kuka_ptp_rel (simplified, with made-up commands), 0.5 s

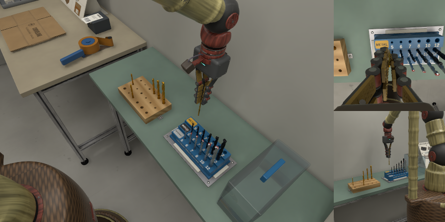R joints -10 20 21 81 0 58 -4, 651 109 1071, -1 0 -100, 23 -97 -1, 3. Torso joints 261. Camera 360 -275 1576, 25 59 -77, 92 -40 -1

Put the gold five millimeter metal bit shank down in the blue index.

PTP_REL {A1 0.56, A2 1.17, A3 1.21, A4 0.25, A5 0.08, A6 -2.81, A7 -0.61}
GRIP(0.0)
